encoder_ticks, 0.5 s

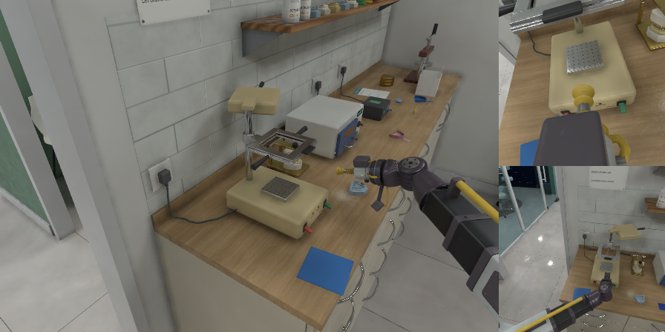R joints -42 91 65 72 66 -50 -73, 507 599 220, 1 95 -30, 100 -1 0, 40. Torso joints 669. Camera -254 348 712, 69 50 -53, 59 -81 -1
1566,3083,65,72,2795,1480,1215,40,669

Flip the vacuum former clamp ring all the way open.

1551,3086,71,78,2786,1486,1232,40,669
